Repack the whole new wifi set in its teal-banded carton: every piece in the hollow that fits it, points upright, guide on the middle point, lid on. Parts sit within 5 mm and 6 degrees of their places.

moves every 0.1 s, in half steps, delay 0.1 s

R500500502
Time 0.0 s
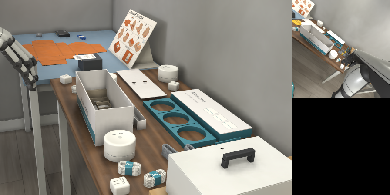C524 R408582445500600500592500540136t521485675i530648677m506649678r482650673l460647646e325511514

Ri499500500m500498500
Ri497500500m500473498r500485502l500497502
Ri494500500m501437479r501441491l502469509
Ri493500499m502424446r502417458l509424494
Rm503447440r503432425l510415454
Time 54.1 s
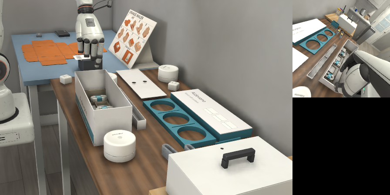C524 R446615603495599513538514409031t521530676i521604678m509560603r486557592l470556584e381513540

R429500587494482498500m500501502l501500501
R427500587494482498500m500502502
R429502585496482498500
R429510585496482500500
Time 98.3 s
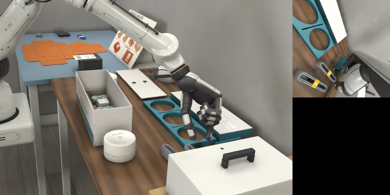C524 R548636486504578438591523535020t521538677i521595678m509562605r486558593l470556584e425530518

hold
hold
R498520500
R498542500
R498556500
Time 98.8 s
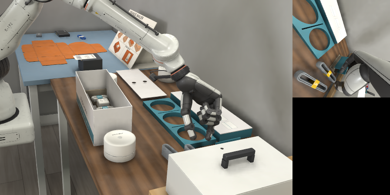C524 R548639486504578438591523535020t521538677i521595678m509562605r486558593l470556584e426531518

R498556500
R496550500
R496540500
R498528500
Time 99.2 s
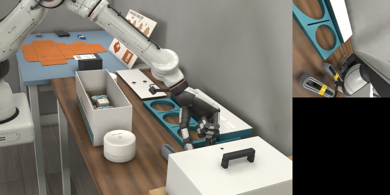C524 R547651486504578438591523535020t521538677i521595678m509562605r486558593l470556584e431535518

R498520502
R498510500
hold
R498498500
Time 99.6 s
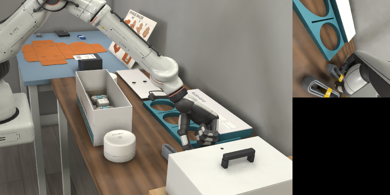C524 R548655486504578438591523535020t521538677i521595678m509562605r486558593l470556584e432536518

Rt500504500i500498500
Rt500506500i500493500
Ri501491500
Rt500505500i500496500m499500501
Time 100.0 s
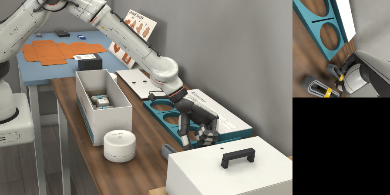C524 R548655486504578438591523535013t521542677i522590678m509562605r486558593l470556584e432536518

Rt500501500
Rt500506498i500496498m500500499r500500499l500500499
Rt501510497i501491497m500499495r500500496l500500496
Rt501512497i501489497l501500496
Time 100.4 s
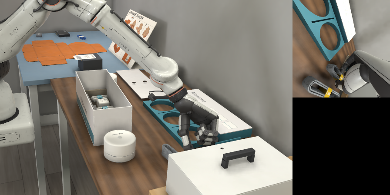C524 R548655486504578438591523535010t521544676i522589677m509562604r486557592l470556583e432536518

Ri502489497m500500495r500500496l501501496
Rm500500495r500500496l501501496
Rt501511497r500501496
Rm500500496r500501496l500501497
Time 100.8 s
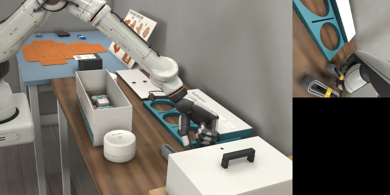C524 R548655486504578438591523535009t521544676i522588678m509562597r486558586l470557578e432536518

Ri501489497m500500496r500501496l500501497
R498496500
R498482500m500500496r499501496l500501497
R494466504
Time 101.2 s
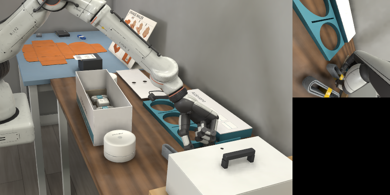C524 R547654486504578438591523535009t521545676i522588678m509562593r486559582l470558574e431535518

R478456524m500501497r499502498l500501498
R457456548
R443462567m500502498r500502499
R435472575
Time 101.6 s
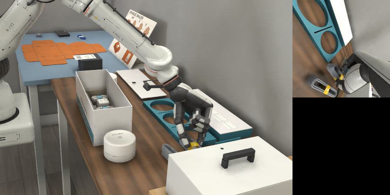C524 R540645495505578438591522535010t521545676i522588678m509563590r486560580l469559572e423528521

R431482579
R431486577500502502500
R431492579
R431500579
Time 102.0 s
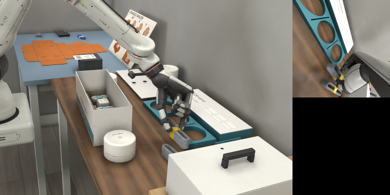C524 R526642512505578438591522535010t521545676i522588678m509564589r486561580l469559572e411521527

R431508579
R429512577
R431518577
R435524573
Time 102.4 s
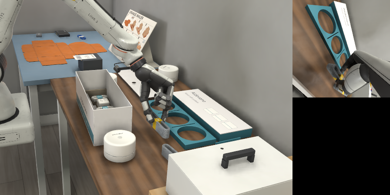C524 R511645529505578438591522535010t521545676i522588678m509564589r486561580l469559572e404518532

R445534561
R461540544
R478540522
R490532508t501507499i501491498
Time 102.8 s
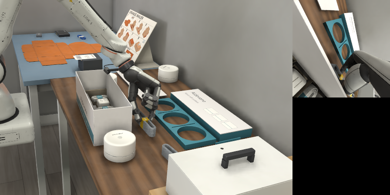C524 R503653539504578437591523534010t521545676i522588678m509564589r486561580l469559572e404519537

R498514500t500502499i500497499
R500504498t500499500i500501500
Rt500499500i500501500
Rt500499500i500502500
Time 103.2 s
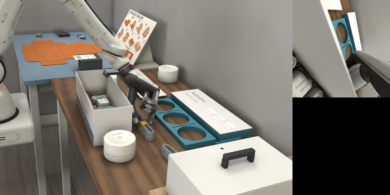C524 R503655539504578438591523534013t521543676i522590678m509564589r486561580l469559572e406519537

Rt500498500i500502500
Rt500496500i500504500
Ri500503500
hold
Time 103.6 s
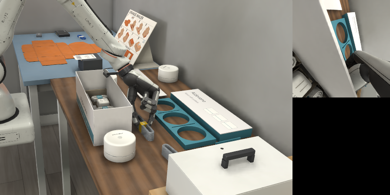C524 R503655539504578438591523534018t521539676i522594678m509564589r486561580l469559572e406519537

Ri500501500m500498507r500499502l501498505
Rt500499500m500497510r500497509l500498505
Rm500500508r500498506l501497508
Rm500500503
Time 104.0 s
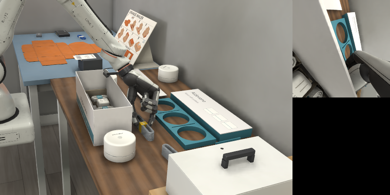C524 R503655539504578438591523534019t521538676i522595678m509562598r486558587l469556578e406519537

Rt500499500m500500503r500500503l500500504
Rm499500503l501500503
R498494500m499500503r500500503
R498474500m500500503r500500503l501500502
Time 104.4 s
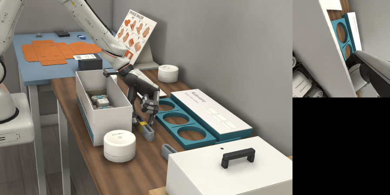C524 R503654539504578438591523534020t521538676i522595678m509562601r486558590l470556583e406519537

R498450498i499500500m500500503r500500503l500500502
R500424498m500500503
R500406498m500500503r500499502
R498394500
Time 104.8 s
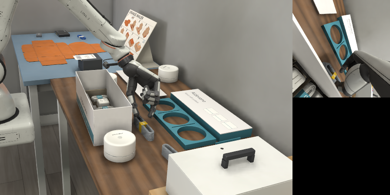C524 R503640539504578438591522535020t521538676i521596678m509561604r486558593l470555585e397515533

R498394498
R500406498
R498430498
R500460500
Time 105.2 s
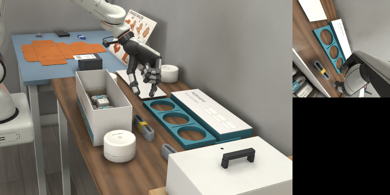C524 R503620539504578438591522535020t521538676i521596678m509561605r486557594l470555585e386512529

hold
hold
R498500498
Ri500501500
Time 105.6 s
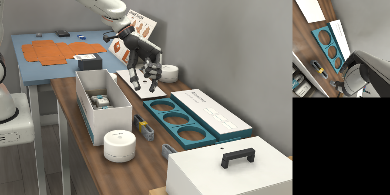C524 R503619539504578438591523534020t521538676i521596678m509561605r486557594l470555585e386512529

Rt500489503i500515500m499501506r500500502
Rt500462502i499545494m497520533r499504521l501499506
Rt500433489i503567482m496567552r495536555l499510541
Rt499431476i503563474m495609535r493591558l492559563
Rt500453476i508541477m500593509r496612527l483613531
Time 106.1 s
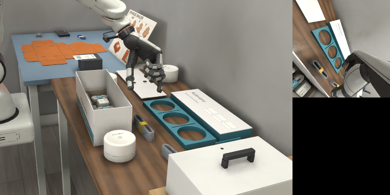C524 R502619539504578438591523534124t521484674i522654667m505605655r483576638l469557615e386512529

Rt499477482i507520486r501584494l487608487
Rt501492491i505508493m502521491r503537487l494561466
Rt501495494r502516491
Rt501498497m500506497l500505493
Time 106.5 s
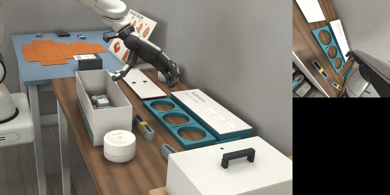C524 R503619539504578438591523534136t521449651i530684648m506682650r482679647l455677619e386512529

R498498498500498500500t500503501i500498503m500498503r500500502l501499501
R498498496506486500500t500509507i500492509m500491510r500491510l503494508
R496498494514472502500t500511511i500489512m500488512r500488512l503491511
R494496494518468504500t500512511i500488512m500487512r500488511l503492509
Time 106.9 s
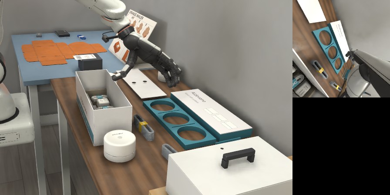C524 R503619539508580440588523542136t521454654i530679653m506679655r482679651l457675621e383511527

R496496494516470504500t500510507i500488511m500487511r500488511l502490510
R498496492514474504500t500510506m500495504r500495504l501491508
R500498492512478504500i500494505m500495504r500495504l501493507
R500496494512480504500t500504503i500496503l500498502
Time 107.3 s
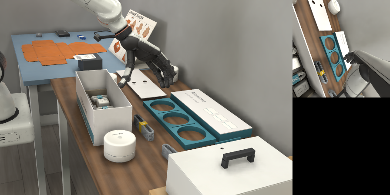C524 R502619539517586452576520562136t521467665i530666666m506667667r482667662l460662634e379511524

R498498494510480504500t500496500i500498501m500499501l500499502
R498498494510480504500t500494497i500496501m500498500
R498500494510480506500t500495496i500499500m500499501
R500498494510478508500t500502499i500501500
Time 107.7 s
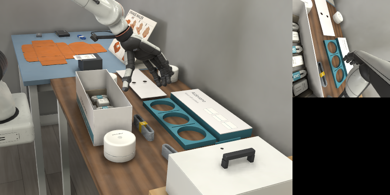C524 R502619539521590461564517575136t522465665i530661668m506664668r482664664l460660637e378511523

R500498494512476510500t500504502
R502498494514470510500t500505503
R502500492514464514500t500503501i500497501m500499500
R502504490516456518500i500499500
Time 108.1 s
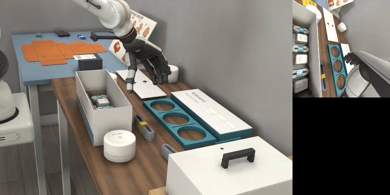C524 R503618538522594474545514588136t521469666i530663668m506663669r482664664l460660637e385512522

R504512490516448522500
R506528490514444526500
R506544492512442530500i500501500m500501500
R506560492510446530500
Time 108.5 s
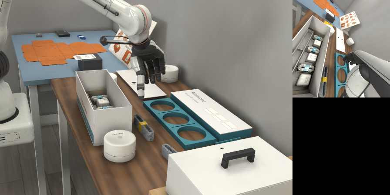C524 R503622538513599492505507600136t521471666i530662668m506663669r482664664l460659637e407519519

R506570494506448530500
R504560496502460524500
R502542498500474516500
R498522498498488508500
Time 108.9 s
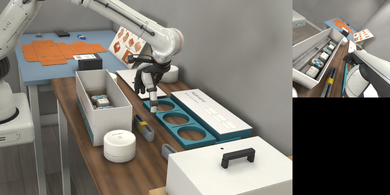C524 R504635537497600499470500595136t521471666i530663668m506663669r482664664l460659637e428532517

R498510500498494504500
R498504500
hold
hold
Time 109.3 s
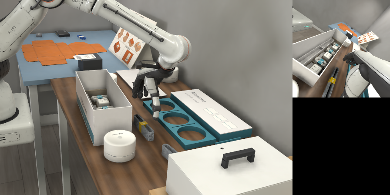C524 R504637537494600498465500594136t521471666i530663668m506663669r482664664l460659637e430534517

hold
hold
R498520500
R496542500
R496556498
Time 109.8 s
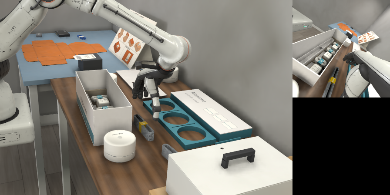C524 R504641537494600498465500594136t521471666i530663668m506663669r482664664l460659637e431535517

R496554498500502500500
R496550498
R498538500
R498528500
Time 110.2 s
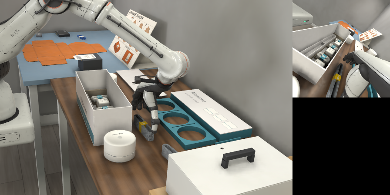C524 R504652537493600498466500594136t521471666i530663668m506663669r482664664l460659637e435539517

R498520500
R498510500
R498502500
R498498500
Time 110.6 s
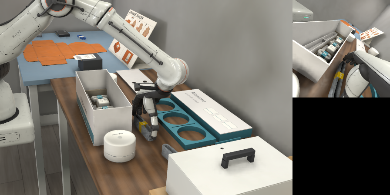C524 R504656537494600498466500594136t521471666i530663668m506663669r482664664l460659637e435540517

Rt500501501i500496502m500496502r500497502l500496503
Rt500507506i500491506m500491506r500491506l500491506
Rt500511508i500488508m500487508r500487508l500488508
Ri500489507m500489506r500488506
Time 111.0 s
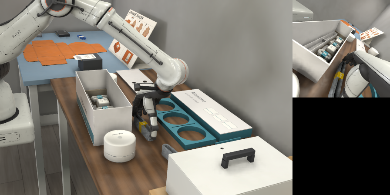C524 R504656537494600498466500594136t521476671i530657673m506655675r482656670l461647646e435540517

Rt500502501i500499500m500494503r500494503
Rt501509503i499493502m500501499r500495501l499501500
Rt501513504i499492503m500501499
Rt500517505i499490503m500500499
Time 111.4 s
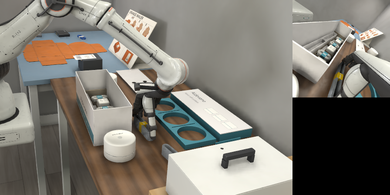C524 R504656537493600499466499594136t521477672i530655674m506651677r483647673l460644647e436540517

hold
Ri500491503
hold
R498502498
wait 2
R498500500
hold
